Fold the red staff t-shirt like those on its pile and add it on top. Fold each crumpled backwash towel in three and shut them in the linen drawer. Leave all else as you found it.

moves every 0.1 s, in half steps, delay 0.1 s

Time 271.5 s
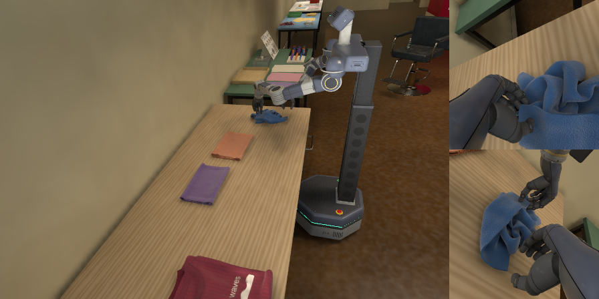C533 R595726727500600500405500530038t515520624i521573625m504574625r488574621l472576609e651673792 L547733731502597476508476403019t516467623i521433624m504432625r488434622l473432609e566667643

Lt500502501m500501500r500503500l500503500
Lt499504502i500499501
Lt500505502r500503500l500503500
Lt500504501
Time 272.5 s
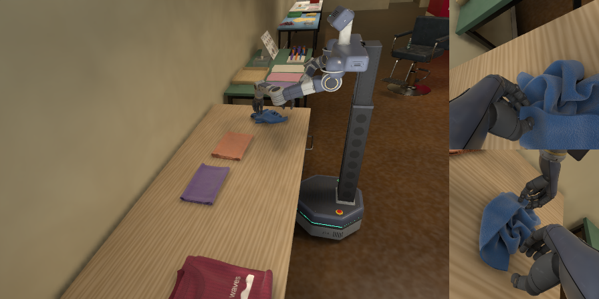C533 R595726727500600500405500530038t515520624i521573625m504574625r488574621l472576609e651673792 L547733730502598478508478403017t515468624i521435625m504435625r488439622l473437609e566668641

L502496494523500502500r500501500
L502494494523500502500
L502494494523500502500
L502496494523500502500e509524462
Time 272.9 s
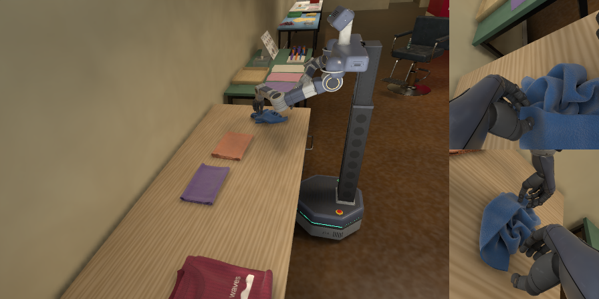C533 R595726727500600500405500530038t515520624i521573625m504574625r488574621l472576609e651673792 L547732730500600495508495400017t515468624i521436625m504436625r488440622l473438609e566673631

L502496494522500501500
L502496497514500501500t500501500
L501498498507500500500
hold
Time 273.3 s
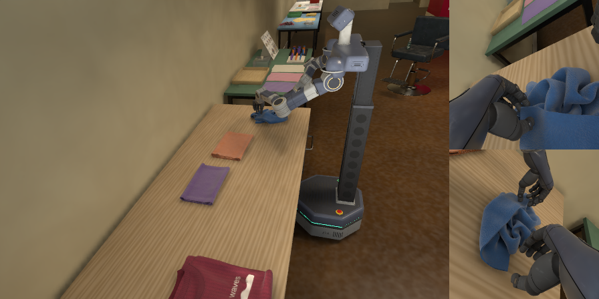C533 R595726727500600500405500530038t515520624i521573625m504574625r488574621l472576609e651672792 L547731730499600510508510401017t515468624i521436625m504436625r488441622l473438609e568678624

hold
Lt500499500
L502498497t500493498i500503499m500502499
Lt501487496i500507498m500503498
L502500497t502482494i500510497m500505498
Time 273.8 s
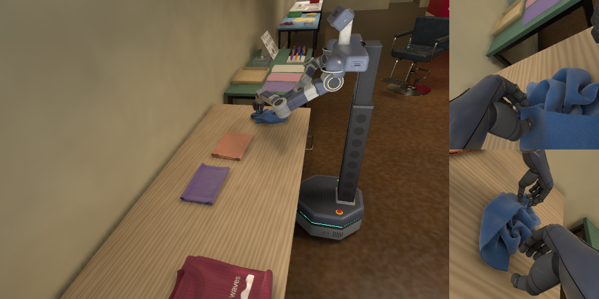C533 R595726727500600500405500530038t515520624i521573625m504574625r488574621l472576609e651672792 L547731730499599511509511401016t515467624i521436625m504436625r488441622l473438609e569678623

Li500507498
L502498497l500501500
L502498497i500505499m500502500r500501500l500502500
Lt501491497m500503500
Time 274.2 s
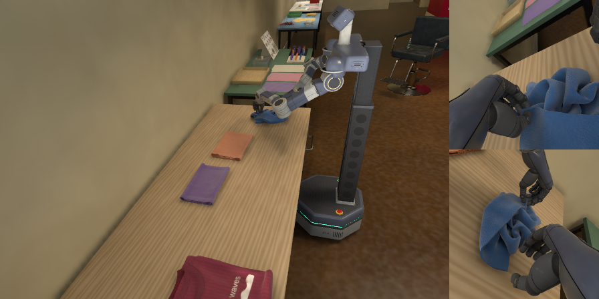C533 R595726727500600500405500530038t515520624i521573625m504574625r488574621l472576609e651672792 L547731729499599511508511401001t516457621i521441624m504440624r488441622l473439609e569678623

L502498494i500506499r500502500
Li500507498m500503499l500501500
Lt501490496m500503499r500502500l500502500
L502500497t501489496i499508498m500504499r500502500
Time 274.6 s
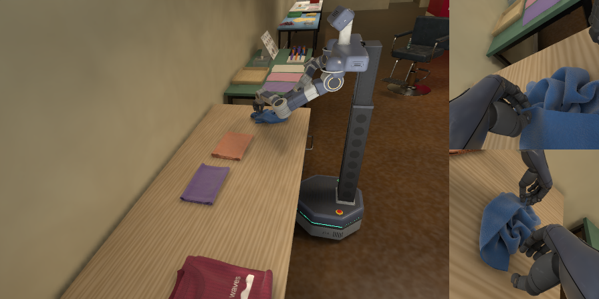C533 R595726727500600500405500530038t515520624i521573625m504574625r488574621l472576609e651672792 L547731729499599511509511401001t516457621i521441624m504441624r488443622l472440609e569678622

hold
hold
Lt501488495i500509497r500501500l500501500
Lm501504499r500501500l500502500
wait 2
R501520496500492503500t500502500r500497500l500497500 Lt501487495r500501500
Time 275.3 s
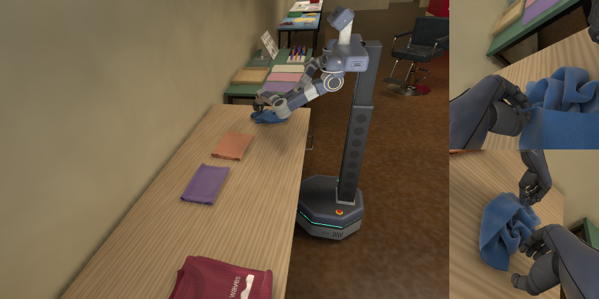C533 R595726727500600500405500530038t515520624i521573625m504574625r488574621l472576609e651672792 L547731728499599511508511401000t516457622i521442625m504442625r488445622l472443609e569679622

R502542491501484508500t500507499i500498500m500499500
R501550488503482510500t500503500m500497500e508500503
R501548488503482510500t500505499m500499500e502500501 Li499510497m500504498
R499538494501488506500t501510498i500495499m500497499 L501498498
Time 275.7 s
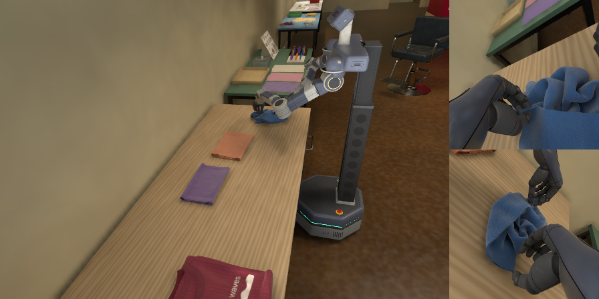C533 R595734726495600501402495521033t515525624i521572625m504573625r488571621l472573609e653673792 L547731728499599511509511401000t516457622i521441625m505442625r488446622l472444609e569679622

R498528499500494503500t500501500i500499500m500499500
R498522499500498503500t500505499i500497500m500498500 Lr500501500l500501500
R497520498500498503500t499493502i500501501 Lt501486494m500505498
R498516499t500495501
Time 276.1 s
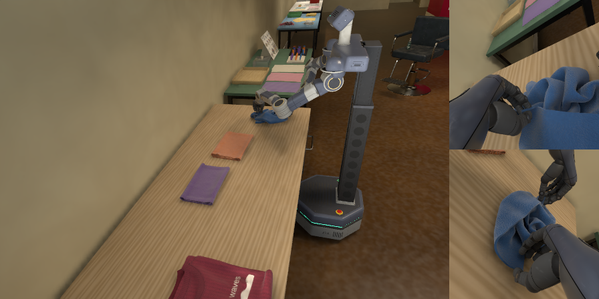C533 R594741725492600501401492515026t515529623i521569625m504570625r488571621l472573609e653674792 L547731729499599511509511401000t516457622i521442625m505443625r488446622l472444609e569679622

R498510499
R500508500
R500508500t500499500
hold
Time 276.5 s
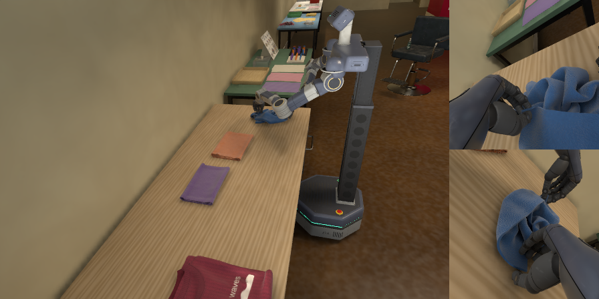C533 R594744725491600501401491514031t515524624i521570626m504570625r488571621l472573609e654675791 L547731728499599511508511401000t516457622i521441625m504443625r488447622l472445609e569679622

hold
hold
R499506502t500504500i500494500m500496500r500495500l500495500
R496506502
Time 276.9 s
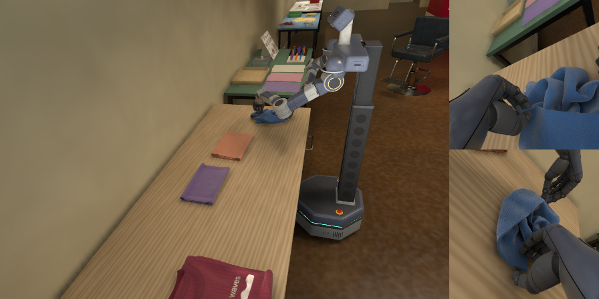C533 R594744725492600501401492514030t515524624i521570626m504570625r488571621l472573609e654675791 L547731728499599511508511401000t516457622i521441625m504443625r488447622l472445609e569679622

R494506501i500494500m500496500r500495500l500495500
R493508502t500506500i500495500m500496500r500495500l500495500
R493508502m500496501r500496500
R493508502t500506500l500497500
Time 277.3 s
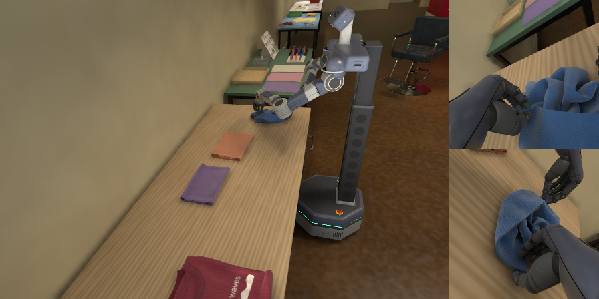C533 R593744725492600501401492514024t515524625i521563626m504564625r488564622l472566609e653675791 L547731728499599511508511401000t516457622i521441625m504443625r488447622l472445609e569679622

R493508502t501508499m500498500
R493508502i500496499r500493500l500493500
Rt502516496i500493498m500497499
Rt502520494i500490497m500496498
